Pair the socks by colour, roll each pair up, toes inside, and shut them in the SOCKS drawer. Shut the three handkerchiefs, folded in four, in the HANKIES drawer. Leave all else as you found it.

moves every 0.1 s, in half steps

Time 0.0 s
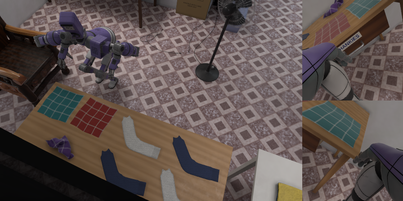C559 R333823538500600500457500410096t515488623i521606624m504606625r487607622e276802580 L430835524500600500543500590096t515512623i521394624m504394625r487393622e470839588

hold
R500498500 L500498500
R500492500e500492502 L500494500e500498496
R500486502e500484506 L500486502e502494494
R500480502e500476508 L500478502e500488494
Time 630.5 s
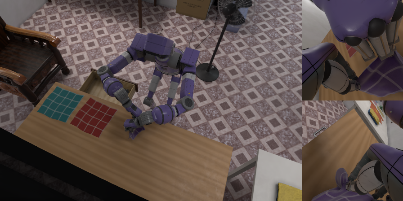C559 R483810401490596474593500464000t514538625i517552626m506545563r490543556e427785478 L475810380490596474593499464000t516464625i518449625m507455563r490457556e564781413

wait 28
B500499500
B499496500
B498493500
B496489500
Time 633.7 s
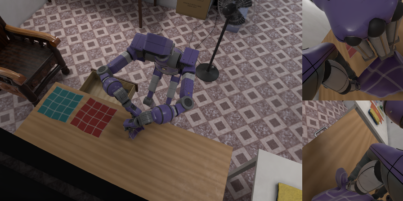C559 R482810401490596474593500464000t514538625i517552626m506545563r490543556e425785479 L474810380490596474593500464000t516464625i518449625m507455563r490457556e562781414

B495486500
B495483499
B494480499
B493477500
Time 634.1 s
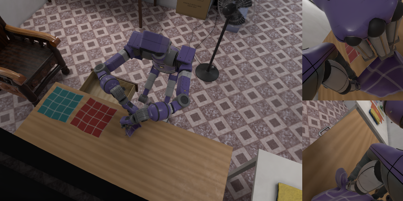C559 R476810407490596474593500464000t514538625i517552626m506545563r490543556e419785484 L468810385490596474593500463000t516464625i518449625m507455563r490457556e556781419

B492474500
B491472499
B490469499
B489467499
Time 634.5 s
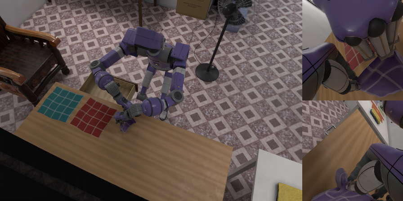C559 R465810415490596474593500463000t514538625i517552626m506545563r490543556e409785493 L457810394490596474593500463000t516464625i518449625m507455563r490457556e546781428

B489466500
B489464500
B489464499
B488463499
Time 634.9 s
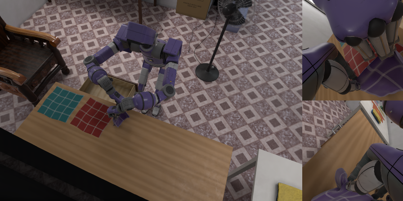C559 R453810426490596474593500463000t514538625i517552626m506545563r490543556e397785503 L445810405490596474593499463000t516464625i518449625m507455563r490457556e533781438

B488461499
B488461499
B488462499
B488462500
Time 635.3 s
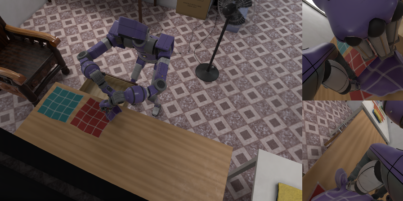C559 R439810437490596474593500463000t514538625i517552626m506545563r490543556e383785515 L430810416490596474593499463000t516464625i518449625m507455563r490457556e519781449

B488463500
B488464499
B489465499
B490467499
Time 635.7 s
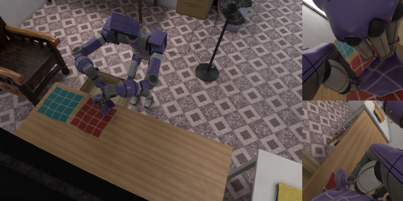C559 R426810448490596474593500463000t514538625i517552626m506545563r490543556e370785526 L418810427490596474593499463000t516464625i518449625m507455563r490457556e506781460

B490469499
B491472499
B492474500
B493477500
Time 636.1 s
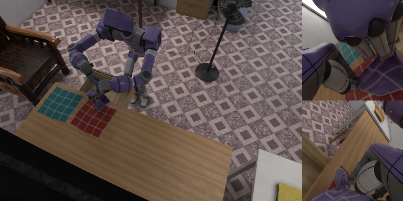C559 R415809457490596474593500463000t514538625i517552626m506545563r490543556e360785535 L407810436490596474593499462000t516464625i518449625m507455563r490457556e496781469

B494480500
B495483499
B495486500
B496489500
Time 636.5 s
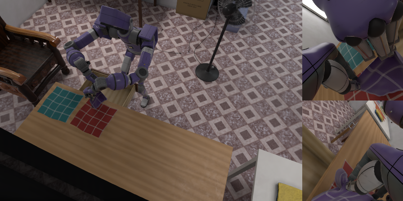C559 R409810462490596474593500463000t514538625i517552626m506545563r490543556e354785541 L401810441490596474593499462000t516464625i518449625m507455563r490457556e490781474

L502500499 B498493500
hold
hold
hold
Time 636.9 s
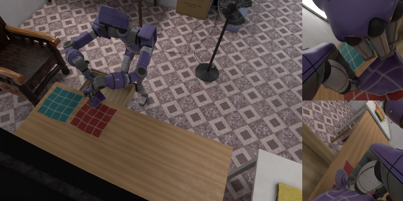C559 R408810463490596474593500463000t514538625i517552626m506545563r490543556e352785542 L399810442490596474593499462000t516464625i518449625m507455563r490457556e488781475

hold
hold
hold
hold
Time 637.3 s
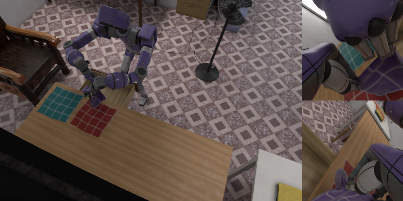C559 R408810464490596474593500463000t514538625i517552626m506545563r490543556e352785542 L399810442490596474593499462000t516464625i518449625m507455563r490457556e488781475

hold
hold
hold
hold
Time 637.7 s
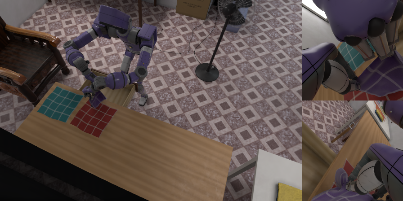C559 R408810464490596474593500463000t514538625i517552626m506545563r490543556e352785542 L399810443490596474593499462000t516464625i518449625m507455563r490457556e488781475

hold
hold
hold
hold
